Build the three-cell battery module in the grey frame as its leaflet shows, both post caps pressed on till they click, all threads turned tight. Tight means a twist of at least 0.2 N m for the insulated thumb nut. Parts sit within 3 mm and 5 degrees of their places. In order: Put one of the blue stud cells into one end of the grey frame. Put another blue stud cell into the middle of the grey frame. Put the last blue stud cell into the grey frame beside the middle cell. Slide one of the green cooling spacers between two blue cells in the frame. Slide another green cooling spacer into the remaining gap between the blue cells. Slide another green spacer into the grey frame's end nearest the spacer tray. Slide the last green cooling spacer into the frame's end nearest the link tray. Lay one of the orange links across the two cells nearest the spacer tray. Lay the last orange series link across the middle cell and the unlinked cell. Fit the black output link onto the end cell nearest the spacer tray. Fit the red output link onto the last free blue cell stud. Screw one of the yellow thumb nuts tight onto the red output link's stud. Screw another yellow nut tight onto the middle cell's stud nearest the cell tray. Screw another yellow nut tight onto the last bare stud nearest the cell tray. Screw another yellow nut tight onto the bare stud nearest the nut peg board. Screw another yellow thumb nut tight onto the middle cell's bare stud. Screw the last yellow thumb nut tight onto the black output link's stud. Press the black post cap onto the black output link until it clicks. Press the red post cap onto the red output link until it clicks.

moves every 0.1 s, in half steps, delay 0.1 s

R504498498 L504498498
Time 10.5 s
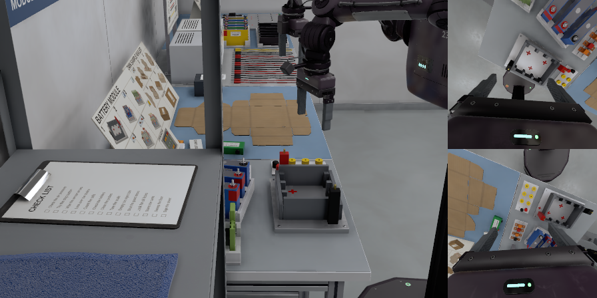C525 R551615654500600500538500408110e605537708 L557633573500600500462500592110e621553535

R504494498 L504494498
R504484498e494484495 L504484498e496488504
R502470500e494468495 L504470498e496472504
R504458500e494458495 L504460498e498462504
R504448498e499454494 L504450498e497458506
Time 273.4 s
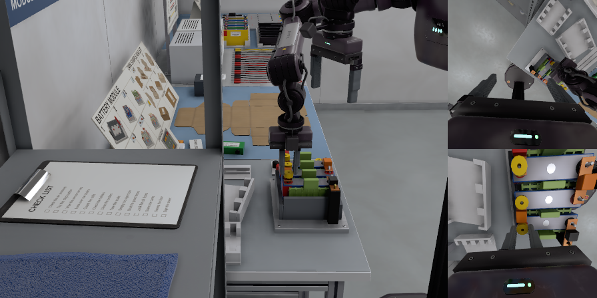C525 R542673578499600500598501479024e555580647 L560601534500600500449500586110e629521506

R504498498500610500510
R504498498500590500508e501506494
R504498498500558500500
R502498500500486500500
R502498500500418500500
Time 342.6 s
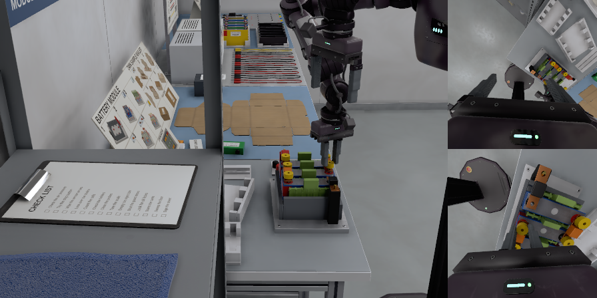C525 R573673591500600500401500483025e557578658 L560601534500600500449500586110e629521506

R504500498500616500500
R504500498500616500500
R504500498500616500500
R504500498500616500500e500502498
R504500498500614500500e497494494
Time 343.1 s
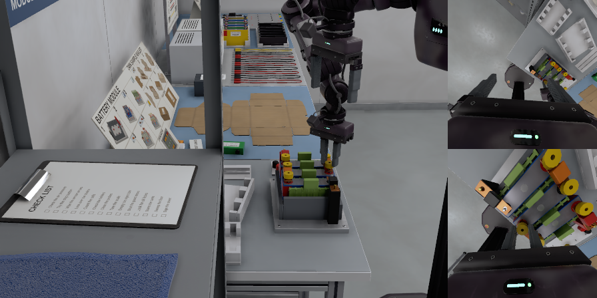C525 R573673591500600500433500574025e558581659 L560601534500600500449500586110e629521506

R504500498500616500500
R504500498500616500500e502508500
R504500498500616500500e497494494
R506500499500616500500
R506500499500614500500
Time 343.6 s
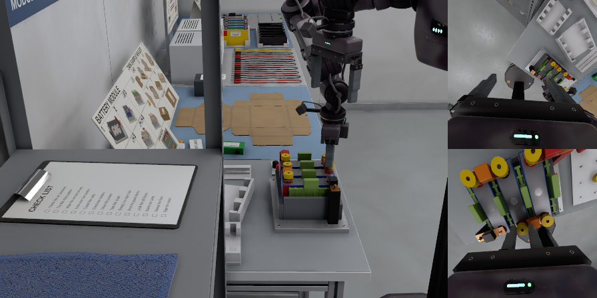C525 R573673591500600500537500593025e558580659 L560601534500600500449500586110e629521506

R506500499500616500500e500502498
R506500499500616498500e495490493
R506500499500614498500
R506500499500614500500
R506500497500616500500e498500496
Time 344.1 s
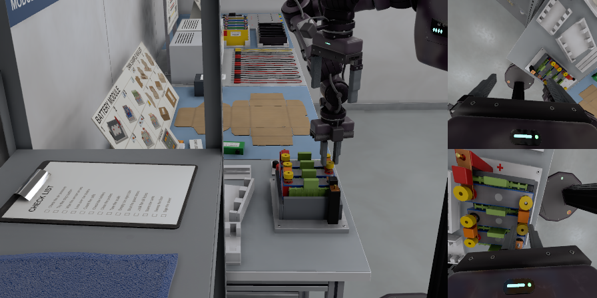C525 R573673592500600500600500509025e558581659 L560601534500600500449500586110e629521506

R504500496500612498510e495490493
R504500496500590500507
R504500496500556500500
R504498496498486500500
R504496496498418500500
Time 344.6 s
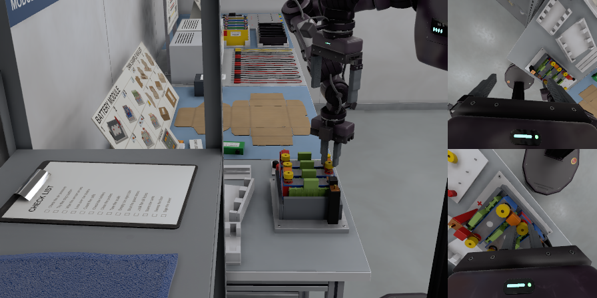C525 R573673591500600500582500443032e558581659 L560601534500600500449500586110e629521506

R502496500500388500500
R502498500500384500500e493484491
R502498500500386500500
R502498500500386500500
R504498498500384500500e493486489
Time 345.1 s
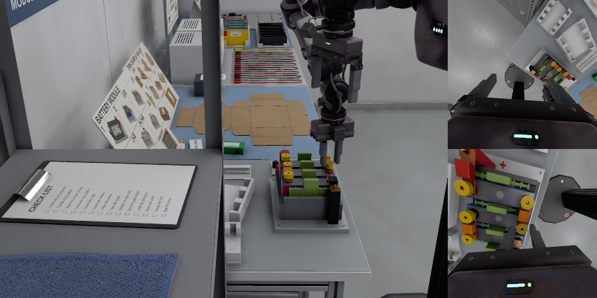C525 R573673591500600500593500537032e557578658 L560601534500600500449500586110e629521506

R504498500500384500500
R502498500500384500500
R502500498500386500500e493484489
R502498498500384500500
R502498500500384500500
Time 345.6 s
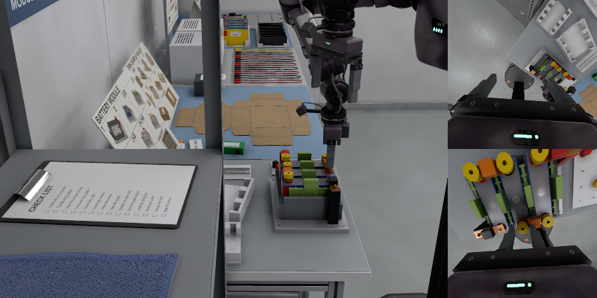C525 R573673591500600501496499600032e555573655 L560601534500600500449500586110e629521506

R504498500498386500500e495482491
R504498500498386500500
R502498500500384500500
R502498500500384502500
R502498498500386500500e493480487
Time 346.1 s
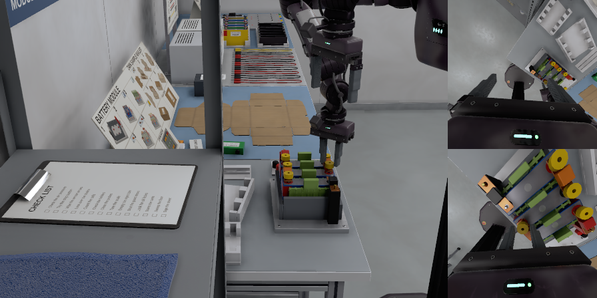C525 R573673591500600500414500551032e554570654 L560601534500600500449500586110e629521506

R502500498500384500500
R502500498500384500500
R504498500500386500500e496478483
R504498500500386500500
R502498500500388500483
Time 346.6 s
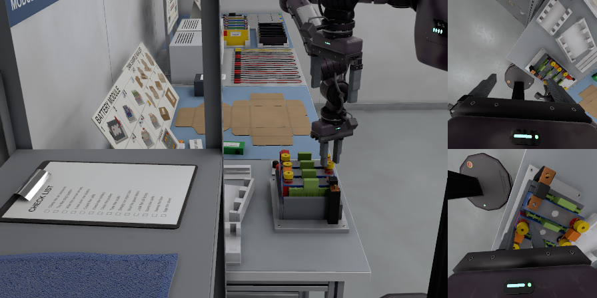C525 R573673591500600500423500437032e553563649 L560601534500600500449500586110e629521506

R504498500500410500500
R502498500500436500500
R502500498500466500500
R502500500500490500500
hold
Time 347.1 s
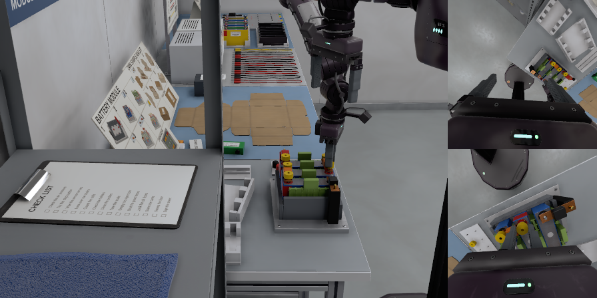C525 R573673591500600500464500407025e552561648 L560601534500600500449500586110e629521506

hold
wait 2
R502500498500548500500
R502500498500598500500e501516506
R504500500500616500500
R504500500500616500500
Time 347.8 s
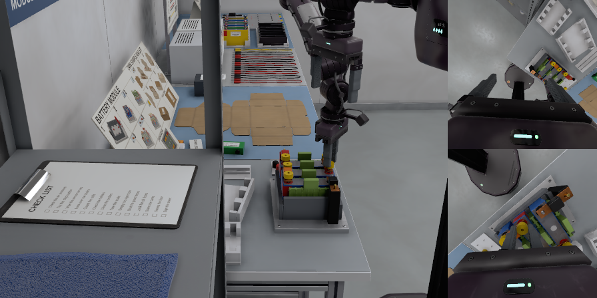C525 R573673591500600500433500426024e553562649 L560601534500600500449500586110e629521506

R504500500500616500500
R504500500500614500500
R504500500500614500500e504516504
R504500500500616500500
R504500498500616500500
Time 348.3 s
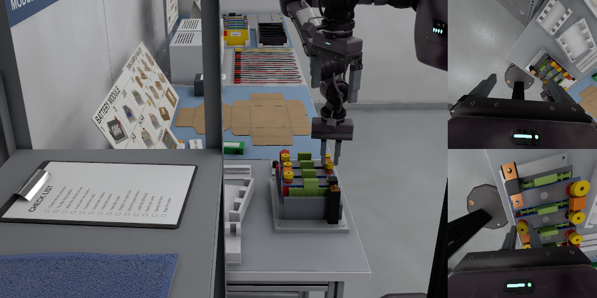C525 R573673591500600500407500538024e554569653 L560601534500600500449500586110e629521506

R504500498500614500500
R506500499500616500500e502512504
R506500499500616500500
R506500499500614500500
R506500499500616500500
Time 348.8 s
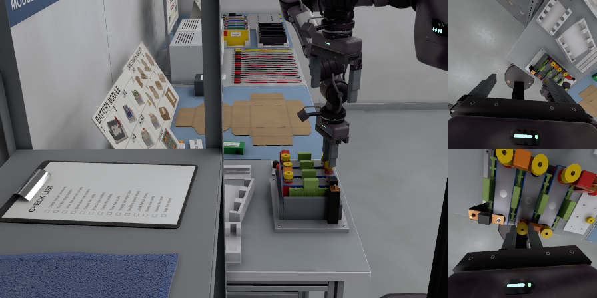C525 R573673591500600500493500600024e555574656 L560601534500600500449500586110e629521506

R506500499500616498500
R506500499500616498500e504512504
R506500499500614500500
R506500497500614500500
R504500496500616500500
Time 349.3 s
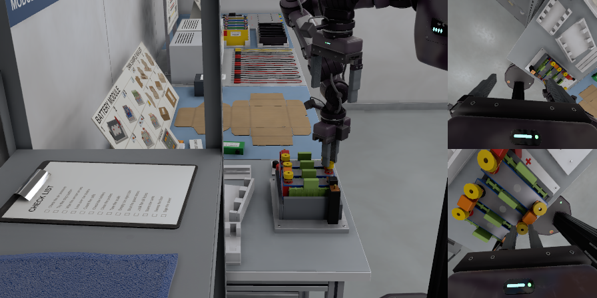C525 R573673591500600500580500560024e557577657 L560601534500600500449500586110e629521506

R504500496500616500500e502510502
R504500496498614500500
R504500496498612500510
R504500496500590500508
R504498496500556500500
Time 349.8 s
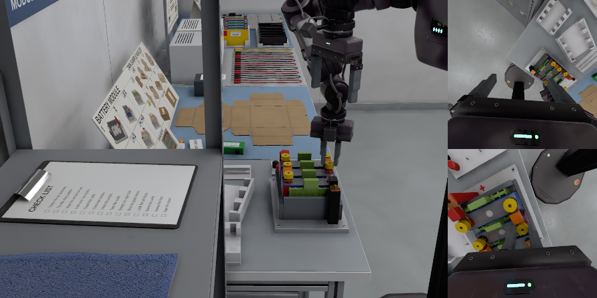C525 R573673591500600500585500448024e559582659 L560601534500600500449500586110e629521506

R504498496500486500500
R502496498500418500500e492486495
R502496500498390500500
R502498500500384500500
R504500500500384500500e493486489
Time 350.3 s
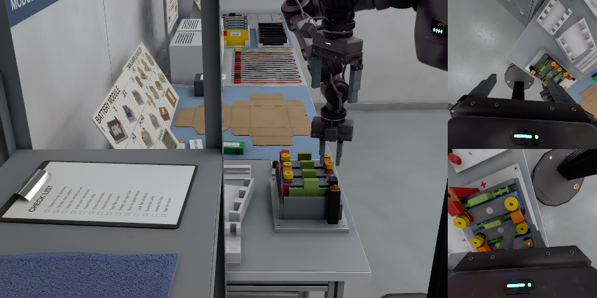C525 R573673591500600500600500493032e558579658 L560601534500600500449500586110e629521506

R502498498500384500500
R502498498500384500500
R504498500500386500500
R502498500500386500500e493482491
R504498500500384500500
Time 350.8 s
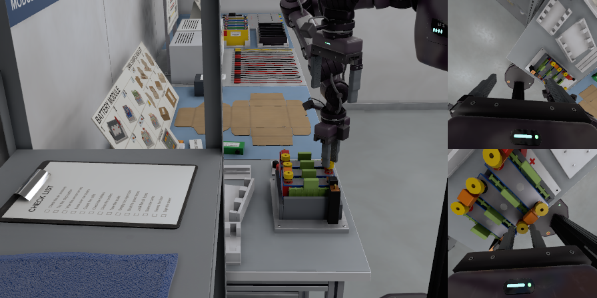C525 R573673591500600500559500581032e556576657 L560601534500600500449500586110e629521506

R502498498498384500500
R502498500500384500500e493482491
R502498500500386502500
R504498498500386500500
R504498498500384500500
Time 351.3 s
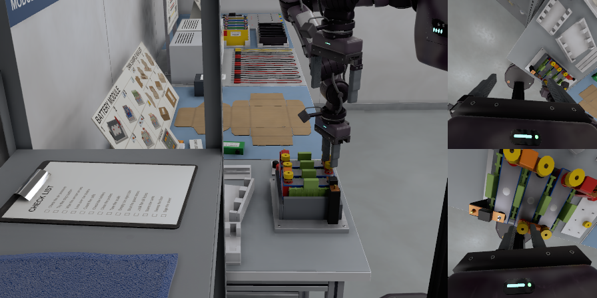C525 R573673591500600500445500583032e555571654 L560601534500600500449500586110e629521506

R502500500498384500500e495478489
R502500500500384500500
R502498500500386500500
R502498500500386500500
R502498498500384500500
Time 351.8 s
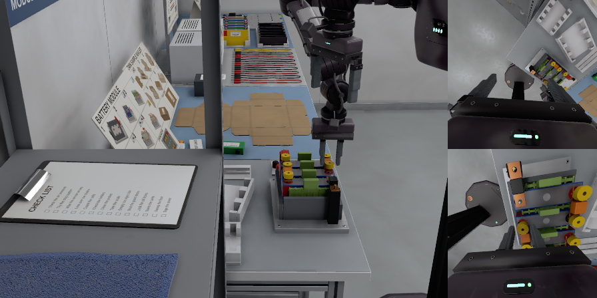C525 R573673591500600500400500498032e553567652 L560601534500600500449500586110e629521506

R504498498500384500500e496480483
R502498500500390500483
R502498500500410500500
R504498500500436500500
R504500500500466500500
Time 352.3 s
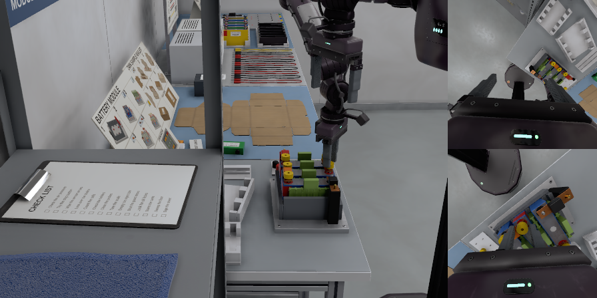C525 R573673591500600500455500411032e553561649 L560601534500600500449500586110e629521506

hold
R502500498500498500500
hold
hold
hold
R502500498500550500500e500508504
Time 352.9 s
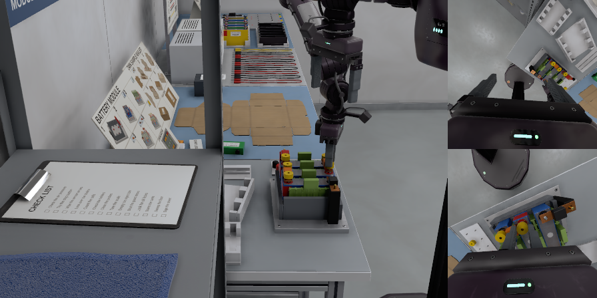C525 R573673591500600500465500406025e553561648 L560601534500600500449500586110e629521506

R502500498500600500500
R504500498500616500500
R504500500500616500500e503518510
R504500500500616500500
R504500500500616500500
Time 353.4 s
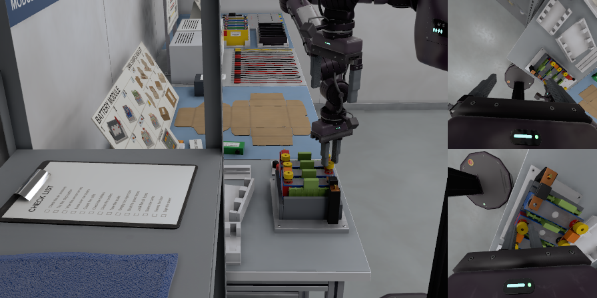C525 R573673591500600500408500462025e553565651 L560601534500600500449500586110e629521506

R504500500500616500500
R504500500500616500500e504516504
R504500498500614500500
R504500498500614500500
R504500498500616500500
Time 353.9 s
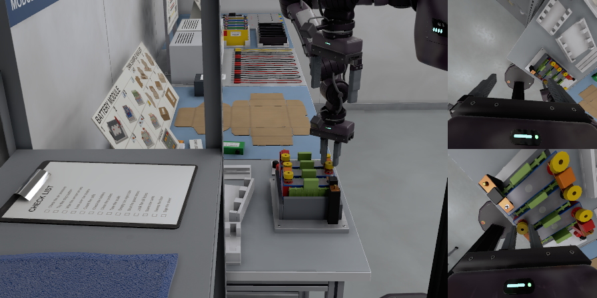C525 R573673591500600500425500566025e554570654 L560601534500600500449500586110e629521506

R506500499500616500500
R506500499500616500500e502510502
R506500499500616498500
R506500499500614498500
R506500499500614500500
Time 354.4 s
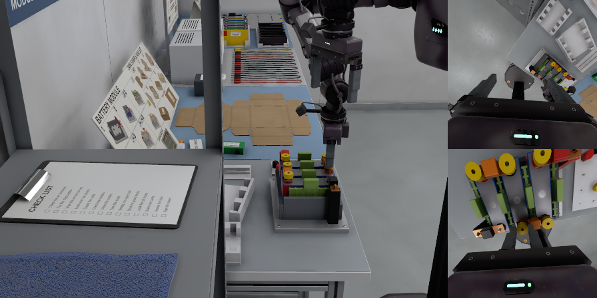C525 R573673591500600500526500596025e556574656 L560601534500600500449500586110e629521506

R506500499500616500500
R506500497500616500500e502510500
R506500497500614500500
R504500496500614500500
R504500496498616500500
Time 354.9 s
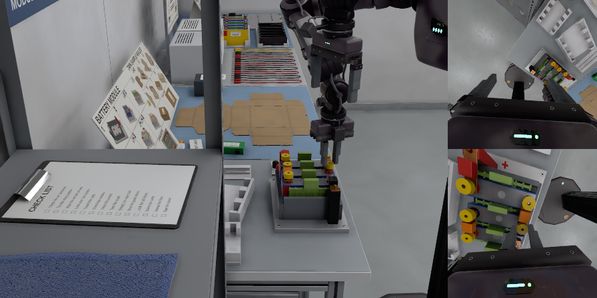C525 R573673591500600501600500508025e558579658 L560601534500600500449500586110e629521506

R504500496498612500510
R504500496498590500507
R504500496500556500500
R504498498500486500500e496494496
R502496498500418500500
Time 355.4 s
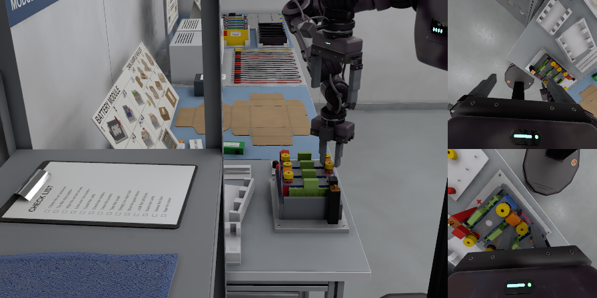C525 R573673591500600500577500436033e559582659 L560601534500600500449500586110e629521506

R502496500500390500500
R502498500500384500500e493484493
R502498500500384500500
R504498500500384500500
R504498498500384500500
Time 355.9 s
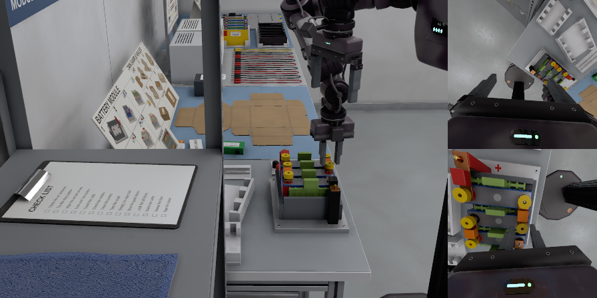C525 R573673591500600500596500527032e557578658 L560601534500600500449500586110e629521506

R502498498500384500500e491482489
R504500500500386500500
R502498498500386500500
R502498500500384500500
R502498500500384500500e493480491
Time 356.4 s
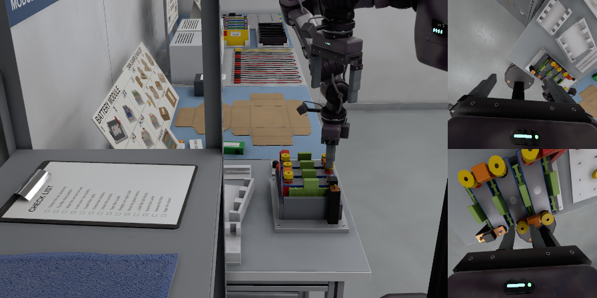C525 R573673591500600500519500598032e556575656 L560601534500600500449500586110e629521506

R504498500500386500500
R502498498500386500500
R502500500500386500500
R502498500498384500500e495478491
R504498500500384500500
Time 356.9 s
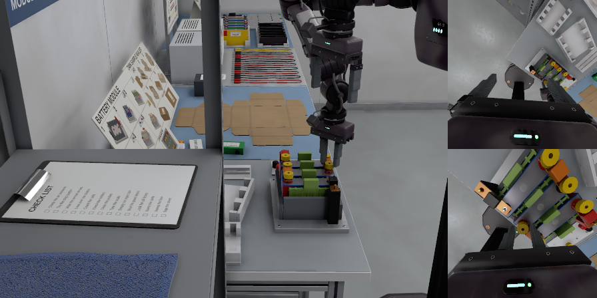C525 R573673591500600500420500560032e554570654 L560601534500600500449500586110e629521506

R502498498500386500500
R504498498500386500500
R502498500500384500500
R504500500500384500500e496478483
R502498498500390500483
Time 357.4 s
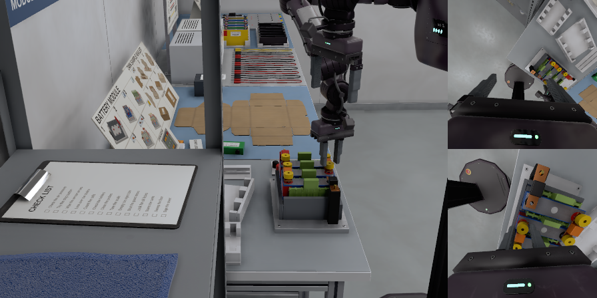C525 R573673591500600500411500455032e553565651 L560601534500600500449500586110e629521506

R502498500500410500500
R504498500500434500500
R504498500500466500500
R502498500500490500500
R502500500
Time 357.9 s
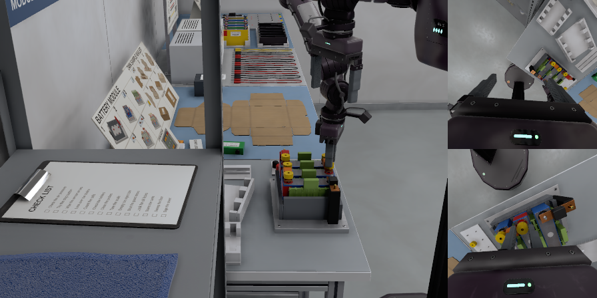C525 R573673591500600500464500407025e553561648 L560601534500600500449500586110e629521506

hold
hold
hold
R502500500500550500500
R502500500500598500500
R502500500500614500500e503518506
